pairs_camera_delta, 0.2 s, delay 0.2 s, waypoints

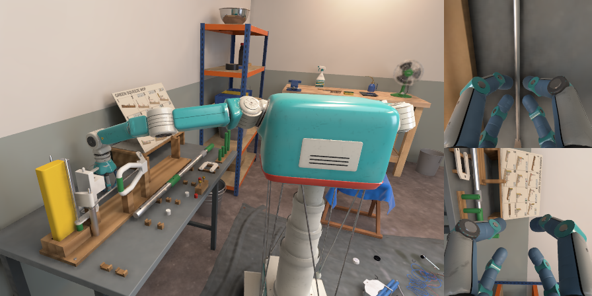R 268 -97 1260, -99 -6 11, 10 -91 39, 42, tips 0 -28 123, 28 0 123, 0 28 123, -28 0 123. L -469 164 1058, 2 93 35, -86 20 -47, 21, tips 0 17 123, 17 0 123, 0 -17 123, -17 0 123. Base. Camera 584, 4 -93 -37

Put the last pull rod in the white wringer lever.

R: position x=+0 y=+0 z=+0 grip=+1 thumb thumb_x=+0 thumb_y=+0 thumb_z=-1 index index_x=+0 index_y=+0 index_z=+0 middle middle_x=+0 middle_y=+1 middle_z=+0 ring ring_x=+0 ring_y=+0 ring_z=+0 | L: position x=+0 y=+4 z=+2 grip=+1 thumb thumb_x=+0 thumb_y=+0 thumb_z=+0 index index_x=+0 index_y=+0 index_z=+0 middle middle_x=+0 middle_y=-1 middle_z=+0 ring ring_x=+0 ring_y=+0 ring_z=+0 | base forward=+0 left=+0 turn_left=+0.0
